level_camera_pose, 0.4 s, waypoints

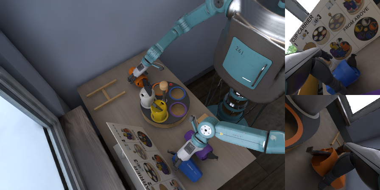R -137 967 763, -15 95 26, -86 0 -51, 96, tips 15 -12 123, 21 106 124, 4 106 125. L 85 907 240, 3 100 -3, 78 0 63, 96, tips 15 12 123, 22 -104 125, 4 -106 125. Base. Camera 1015, -10 83 54, 99 12 0
R466742441485595526414500449096t500500500i500500500m500500500 L521727310503600497578500563096t500500500i500500500m500500500 B500500500

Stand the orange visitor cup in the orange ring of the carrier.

R466743441485595526414500449093t500508502i500494501m500495500 Li500499500
